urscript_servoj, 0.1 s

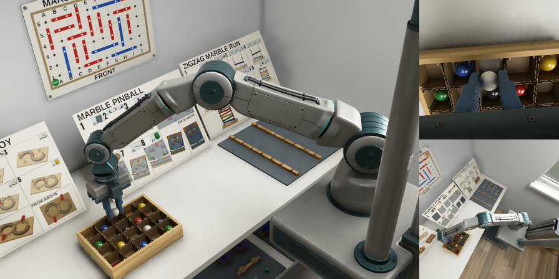R joints -36 64 9 62 -9 54 45, 567 428 837, 0 1 -100, 1 -100 -1, 23. Torso joints 552. Base. Camera -375 842 1741, 63 -53 -57, -67 -74 -6
servoj([-0.6213, 1.1184, 0.1561, 1.0880, -0.1645, 0.9431, 0.7809])
rq_move(201)
set_torso([0.552])
set_base([0.000, 0.000, 0.0000])

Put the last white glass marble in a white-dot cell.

servoj([-0.6156, 1.1359, 0.1597, 1.0744, -0.1613, 0.9453, 0.7729])
rq_move(254)
set_base([0.000, 0.000, -0.0001])
